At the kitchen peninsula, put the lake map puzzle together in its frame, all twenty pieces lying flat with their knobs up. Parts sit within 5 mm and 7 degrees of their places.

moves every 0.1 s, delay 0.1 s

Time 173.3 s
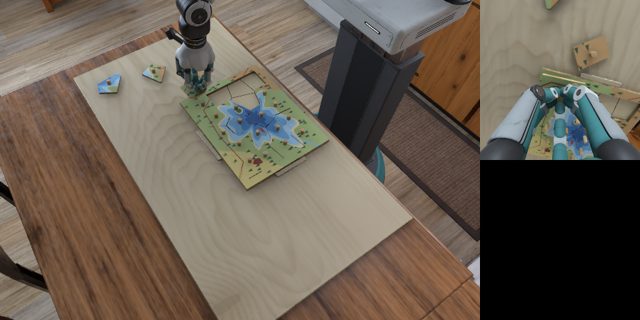C558 R468703440491600498599508489007t500489646i511496647m507509647r493510647l489496646e532561466

R532513506
R519515504
R509513503
R504509502
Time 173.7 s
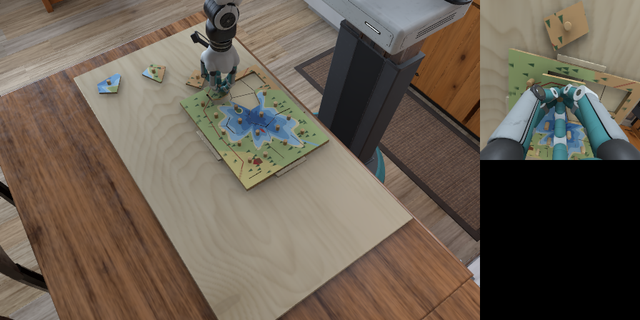C558 R483710442493600498599507489007t500489646i511496647m507509647r493510647l489496646e534560465

R501505501
hold
hold
hold
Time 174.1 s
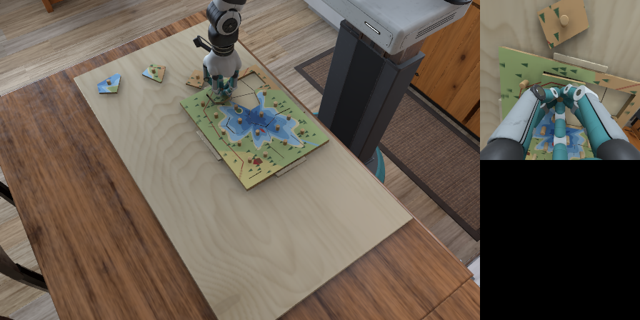C558 R483712442493600498599506489007t500489646i511496647m507509647r493510647l489496646e533561464

hold
hold
Rt500506497r505491494
R500500501
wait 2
R500499501501500500500
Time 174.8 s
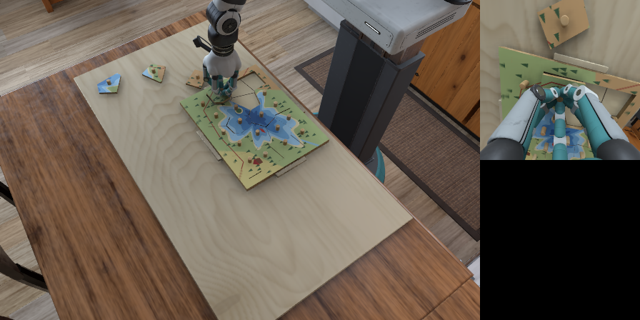C558 R483712442493600498599506489007t500488647i511496647m507509647r493509647l489496646e532561464

R500498500505501499500
R500497499509503498500
R500497499511503498500
R500498499510501499500
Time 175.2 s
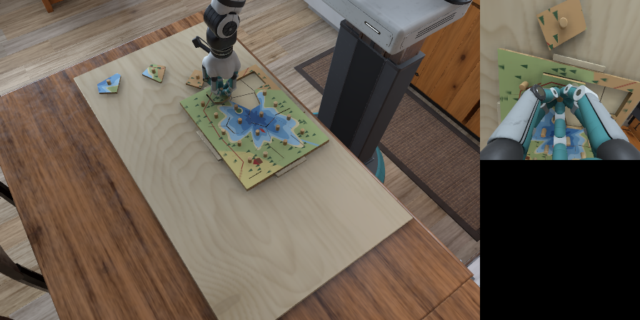C558 R483712442495600507599506487007t500488647i511496647m507509647r493509647l489496646e533562461

R500501500506500500500
R501503501
R500503500
R500501498
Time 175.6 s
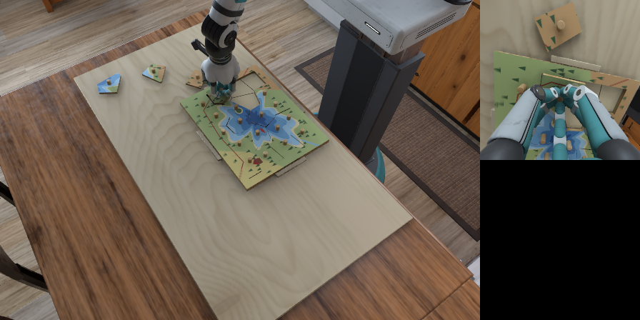C558 R483712442496599515599506487007t500488647i511496647m507509647r493509647l489496646e532563459

R500501498
R500502499499500500500
R501503502494500501500
R501503504490500501500
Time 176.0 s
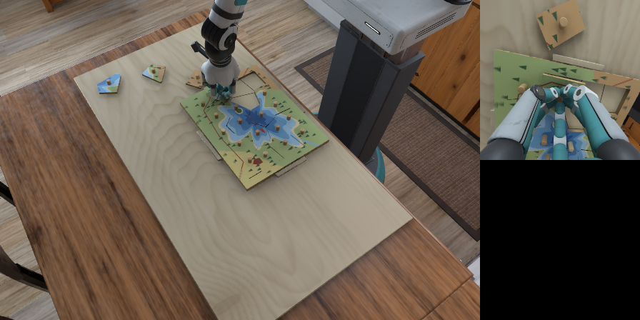C558 R483714441496599513599506487007t500488647i511496647m507509647r493509647l489496646e531564459

R501503505489500501500
R500502505490500501500
R500501504494500501500
hold
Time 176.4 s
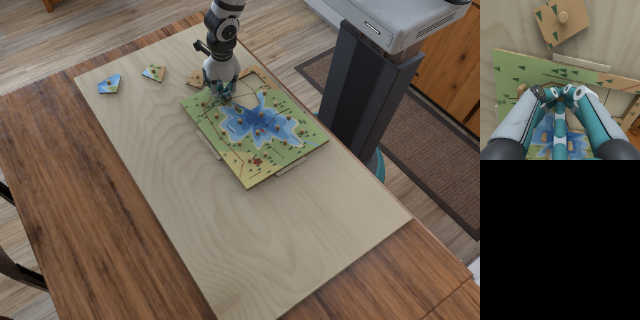C558 R483715442494600499599505486007t500488647i511496647m507509647r493509647l489496646e531563463

R501500501
hold
hold
R501500501t500505498i493503496m496495497r504493496l506502497
